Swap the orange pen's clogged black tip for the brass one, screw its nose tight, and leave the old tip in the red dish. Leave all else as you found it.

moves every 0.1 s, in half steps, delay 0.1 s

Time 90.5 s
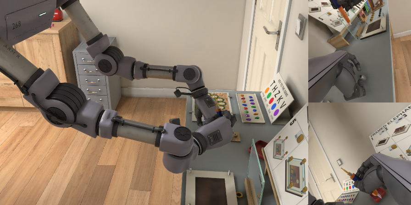C529 R544627458528519594590460482008t515534624i521558625m505557625r488543556l472540551e437596425 L541672500500600500445500583012t515472608i523434610m505457574r489460566l473463559e452607531

L500514500t500497500i500502500
L499508499t500494500i499505500
hold
Li499505500
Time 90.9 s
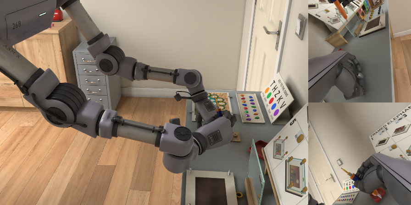C529 R544627458528519594590461482008t515534624i521558625m505557625r488543556l472540551e437596425 L541675500500600500445500583007t515469608i522437610m505457574r489460566l473463559e452607530

Li499505500
Li499505500
Lt501502499i500501499
Lt501499498i500502497m500500499r500500499l500500499
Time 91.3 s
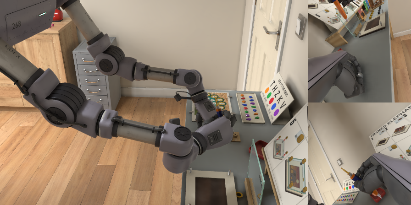C529 R544627458528519594590461482008t515534624i521558625m505557625r488543556l472540551e437596425 L541675500500600500445500583003t515467609i522442610m505457574r489460566l473463559e452607530

Lt501495497i500504496m500500497r500500497l500500497
hold
L501498501t501494498i500505498m500500497r500500497
L501490501m500500497r500500497l500500498
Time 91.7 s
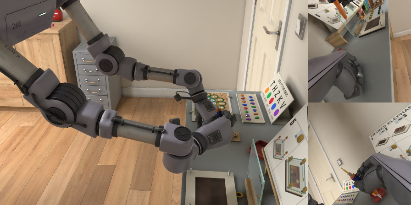C529 R544627458528519594590461482008t515534624i521558625m505557625r488543556l472540551e437596425 L541675501500600500445500583002t515467607i522443608m505457571r489460563l473463556e452607530

L501478499t501495499m500500497l500500498
L504456496499502499500i500506498m500500497r500500497l500500498
L510434493494502497500t501494498m500500497r500499497l500499498
L515412490491504495500
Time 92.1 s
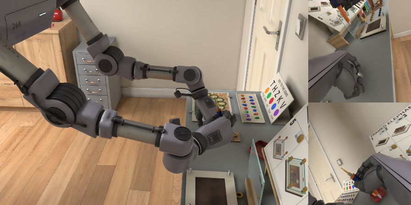C529 R544627458527519594590461482008t515534624i521558625m505557625r488543556l472540551e437596425 L542666500501600498446502584002t515467608i522443609m505456567r489460559l473462554e451608531

L518394484488506492500m500500497r500499498l500499498
L517388480487510490500
L512386478487512488500m500499497r500499498l500499498
L504392476487512488500
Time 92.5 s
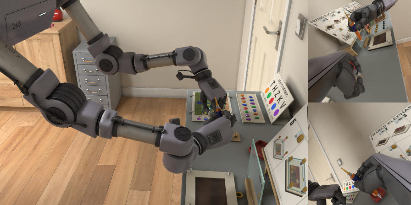C529 R544627458527519594590460482008t515534624i521558625m505557625r488543556l472540551e437596425 L546641495509599489452514587002t515467608i522443609m505456564r488458557l473461552e453607533

L494400469487514488500
L487410447486516486500
L484426427487514485500
L480430414485514483500
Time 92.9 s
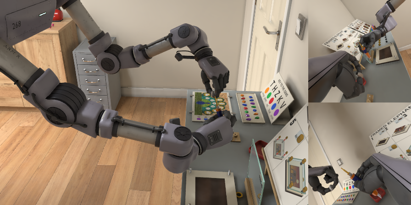C529 R544627458527519594590460482008t515534624i521558625m505557625r488543556l472540551e437596425 L544621484519596478464527589002t515467608i522443609m505455563r488458556l472461551e453607528

L478436413485514483500
L484452427488512486500
L490474446491508492500
L496492469494504494500
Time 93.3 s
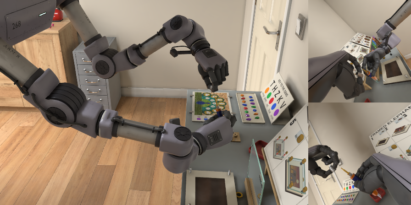C529 R544627458528519594590460482008t515534624i521558625m505557625r488543556l472540551e437596425 L541611469526592469474537589002t515467608i522443609m505455563r488458556l472461551e451605517

L501504484
L503508497
hold
hold
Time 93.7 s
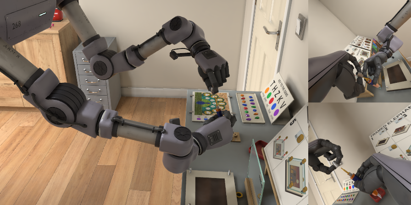C529 R544627458528519594590461482008t515534624i521558625m505557625r488543556l472540551e437596425 L541611466527591467476539589002t515467608i522443609m505455563r488458556l472461551e451605516

hold
L500504497496500499500
L501508496491502497500
L501512496493502496500
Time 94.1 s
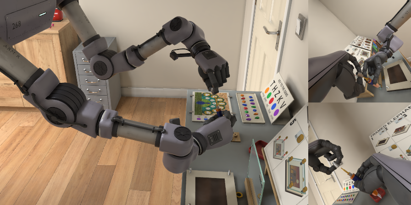C529 R544627458528519594590461482008t515534624i521558625m505557625r488543556l472540551e437596425 L541612465527590465476541588002t515467608i522443609m505455563r488458556l472461551e450606517

L504514496493500496500
L504516493
L504516493
L503512494
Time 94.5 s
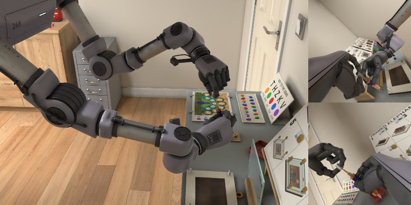C529 R544627458528519594590461482008t515534624i521558625m505557625r488543556l472540551e437596425 L542616464529588462477545586002t515467608i522443609m505455563r488458556l472461551e449606518

L503506497
hold
hold
L500500500
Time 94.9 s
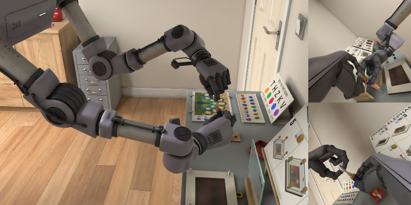C529 R544627458528519594590461482008t515534624i521558625m505557625r488543556l472540551e437596425 L542616463529588462477545586002t515467608i522443609m505455563r488458556l472461551e449606517

hold
L500502500
L503506497
L503512494501500499500
L504512493
L504512496501504496500
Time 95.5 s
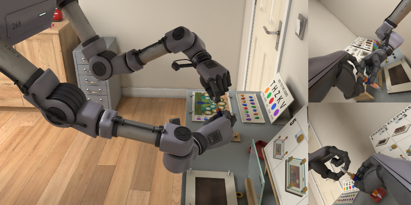C529 R544627458528519594590461482008t515534624i521558625m505557625r488543556l472540551e437596425 L543618462530588462478545587002t515467608i522443609m505455563r488458556l472461551e449606517

L503510497510534487500
L501506496519566477500
L503500497522580471500
L500500497519572474500
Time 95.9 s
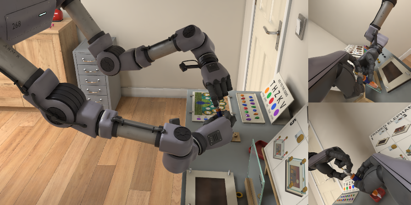C529 R544627458528519594590460482008t515534624i521558625m505557625r488543556l472540551e437596425 L543620461528588461521534592002t515466607i522443609m505455563r488458556l472461551e461600518

L499500499504514496500
L500502500488452519500
L497504503478424529500
L500502503477424527500
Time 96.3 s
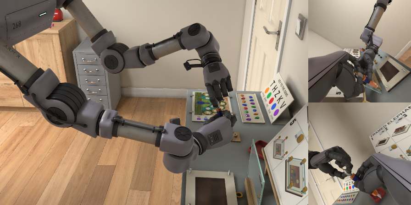C529 R544627458527519594590461482008t515534624i521558625m505557625r488543556l472540551e437596425 L543621462528588462500540592002t515466607i522443609m505455563r488458556l472461551e456603518

L501498501483452517500
L501498501494480506500
hold
L501500499
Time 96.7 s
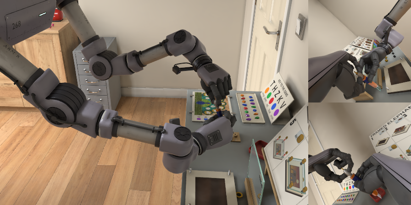C529 R544627458528519594590460482008t515534624i521558625m505557625r488543556l472540551e437596425 L543620462530588462477545586002t515466607i522443609m505455563r488458556l472461551e449606516

hold
L501502499
L501504499
L501504499499500501500
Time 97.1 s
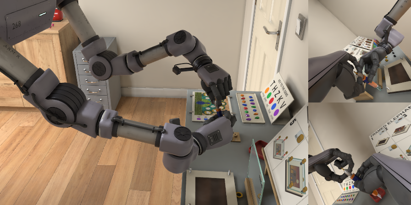C529 R544627458528519594590461482008t515534624i521558625m505557625r488543556l472540551e437596425 L543621461530588462477545586002t515467608i522443609m505455563r488458556l472461551e449606516

L501504499501508499500
L500502497514542486500
L500502497523578473500
L501500496527598465500
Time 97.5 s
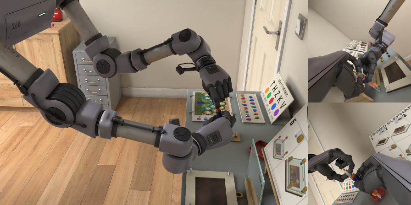C529 R544627458528519594590461482008t515534624i521558625m505557625r488543556l472540551e437596425 L543622461528588462509537592002t515466607i522443609m505455563r488458556l472461551e458601518

L500500497527600465500
L497500497529602467500
L496500499529600467500
L496500499530600465500
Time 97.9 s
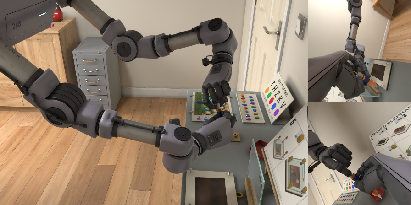C529 R544627458528519594590461482008t515534624i521558625m505557625r488543556l472540551e437596425 L543622461522590462583503556002t515466607i522443609m505455563r488458556l472461551e476582510

L496502499529594467500t501496499r500499500l500499500
L496500499518560481500t500499500i500502499r500499500
L497500500507514496500t500501500i500499500r500501500l500501500
L499502501495464511500r500501500l500501500
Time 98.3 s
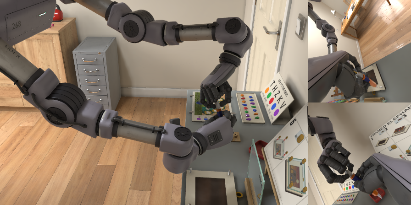C529 R544627458528519594590460482008t515534624i521558625m505557625r488543556l472540551e437596425 L542621461521591464596488525003t515467608i522442609m505455563r488457556l472460551e481568502

L500502500482428524500t500501500i500499500
L501500501477412530500t500501500i500499500
L501498501477410530500t500502500i500498500
L501500501477408530500i500498500
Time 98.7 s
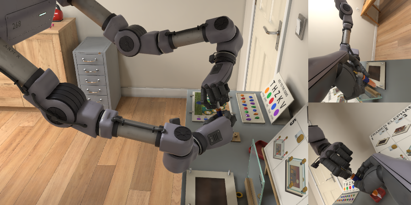C529 R544627458527519594590460482008t515534624i521558625m505557625r488543556l472540551e437596425 L543621461525590465558515580006t515469608i522440609m505455563r488458556l472461551e473586512

L501500501475406532500
L502500504474406533500i500499500m500500501r500500501l500500501
L502500504475408532500i500498500m500501505r500501505l500501504
L500500503475410532500t500499501m500502507r500501506l500501506
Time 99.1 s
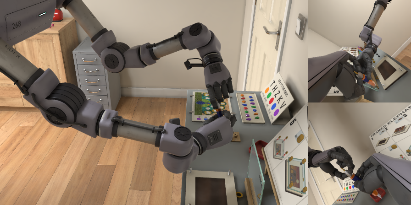C529 R544627458527519594590461482008t515534624i521558625m505557625r488543556l472540551e437596425 L543621462526591467497535594008t515470607i522439609m505456564r488458557l473461552e456602516

L499498501477416530500t501497501i500502500m500501510r500502509l500501507
L500498500486448517500t501494501i500505500r500501506
L501498499497488503500m500499504
L503500500512538484500t500500499i500500499
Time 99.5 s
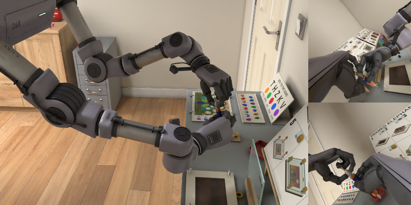C529 R544627458528519594590461482008t515534624i521558625m505557625r488543556l472540551e437596425 L543621462526591467462541583003t515467609i522441610m505457574r489460566l473462559e446606512

L501500499523580470500t500499498i500502498m500500499r500500499
L500498497529602464500t501496497i500504497m500500497r500500497l500500497
L500496497530604463500t501494498i500505498
L497498497529604464500m500500497r500500497
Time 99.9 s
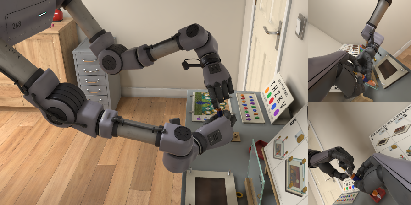C529 R544627458528519594590461482008t515534624i521558625m505557625r488543556l472540551e437596425 L543621461527591468528524593002t516466607i522442608m505457572r489460563l473462557e463597515

L497498497529606464500t500494498i499505498m500500497r500500497l500500498
L499498499530608463500m500500497l500500498
L496498499532606464500m500500497r500500497l500500498
L494498500533606462500i500506498m500500497r500499497l500499498
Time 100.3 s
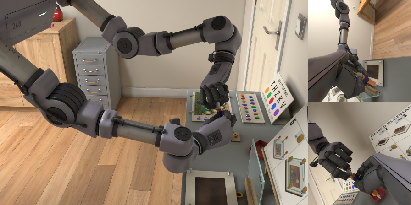C529 R544627458528519594590460482008t515534624i521558625m505557625r488543556l472540551e437596425 L543621461527590467589490545001t515466608i522442609m505457568r489460560l473462555e476578505

L494498500530598465500t501496498i500504498r500500498
L496498499519560480500t500498499i500501499m500500501r500500501l500500501
L499498499506512497500t500501500i500499500m500500502
Rt504536482i499485494 L500500500492460514500r500500502
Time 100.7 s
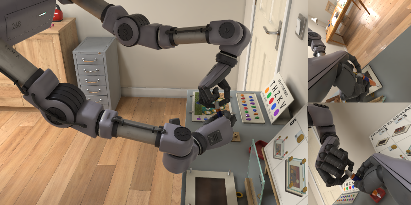C529 R544627458527519594590460482008t515534624i521558625m505557625r488543556l472540551e437596425 L542621461526591467596474506003t515467608i522441609m505457568r489460560l473462555e478569497

L503500500478418529500t500501500i500498500
L503500500471402536500
L503500500470398537500t500501500i500498500
L501500501470396537500
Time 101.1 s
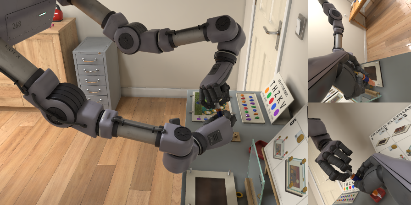C529 R544627458527519594590460482008t515534624i521558625m505557625r488543556l472540551e437596425 L543621461527591468575501566005t515468608i522440609m505456568r489460560l473462555e474583508

L501500501468396536500
L501500501467394538500
L500500503467394538500m500500501r500500501l500500501
L500502503468396536500
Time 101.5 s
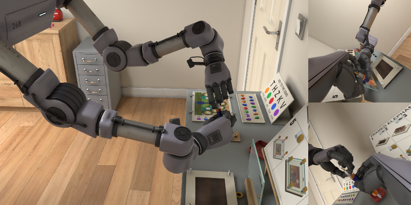C529 R544627458527519594590461482008t515534624i521558625m505557625r488543556l472540551e437596425 L543621461526591469503532595006t515469608i522439609m505456568r489460561l473462555e458601515

L500502503470402532500t501497500i500501500m500500506r500500505l500501504
L500500503482438519500t501495500i500505500r500500505
L500498500496488502500l500500503
L504498498511540483500t500501500i500499500
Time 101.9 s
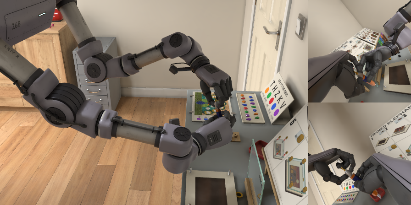C529 R544627458527519594590461482008t515534624i521558625m505557625r488543556l472540551e437596425 L543621462526591467458541581002t515467609i522441610m505457574r489460566l473463559e446606512

L501500499523582470500t500498498i500501498m500500499r500500499
L500498497527598465500t501495497i500504497m500500497r500500497l500500498
L498498496529602464500t501493497i500506497
L497498497530606463500m500500497r500500497l500500497
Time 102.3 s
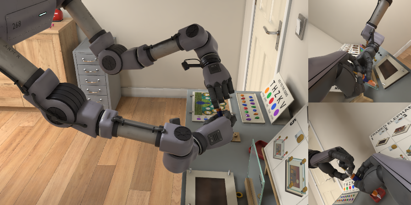C529 R544627458528519594590461482008t515534624i521558625m505557625r488543556l472540551e437596425 L543621461527591468528525593002t516466608i522442608m505456572r489460564l473462558e463597515

L499498499532606464500m500500497r500500497
L499498499530604465500m500500497l500500498
L496498499532606464500m500500497r500500497l500500498
L494498500532604464500m500500497l500500498
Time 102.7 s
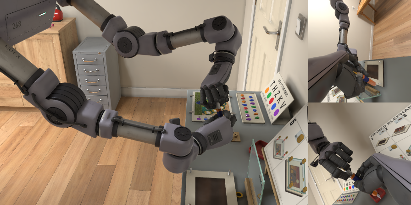C529 R544627458528519594590460482008t515534624i521558625m505557625r488543556l472540551e437596425 L543621461527590467589490545002t516466608i522442609m505456568r489460560l473462555e476578505

L494498500529596467500t501496498i500504498
L496498499519560480500t500498499i500501499m500500501r500500501l500500501
L497498500507516496500t500501500i500499500m500500502
L500500500492460514500
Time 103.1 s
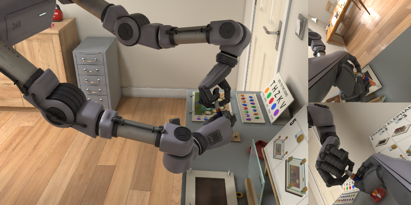C529 R544627458527519594590460482008t515534624i521558625m505557625r488543556l472540551e437596425 L542621461526591467596473501003t516467608i522442609m505456568r489460560l473462555e478568497

L503500500478418529500t500501500i500499500
L503500500471400536500i500499500
L501500501470396537500t500501500i500498500
L501500501468394539500
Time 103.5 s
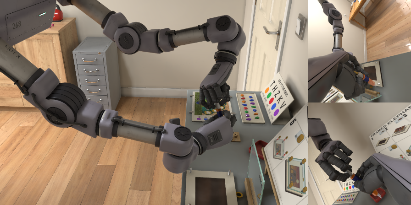C529 R544627458527519594590460482008t515534624i521558625m505557625r488543556l472540551e437596425 L543621461527591469568505573005t515468608i522439609m505456568r489460560l473462556e474583508

L501500501468398536500
L501500501468398536500
L501502501468396536500m500500502r500500502l500500501
L500502503467394538500
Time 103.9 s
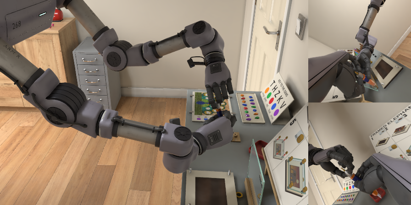C529 R544627458527519594590460482008t515534624i521558625m505557625r488543556l472540551e437596425 L543621461526591469504532595006t515469608i522439609m505456569r489460561l473462556e458600515

L500500503468402533500
L500500503482440519500
L500500500494476506500l500500501
Lm500500501r500500501
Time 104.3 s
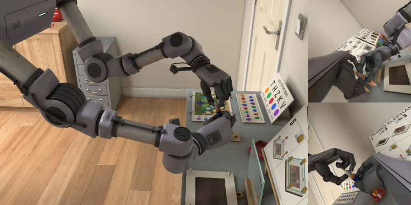C529 R544627458527519594590461482008t515534624i521558625m505557625r488543556l472540551e437596425 L543621462526591467455541579006t515469608i522439609m505456570r489460562l473462557e446606511

hold
Lt500498500i500501501m500500504r500500504l500500502
Lt500495500i500504501
hold
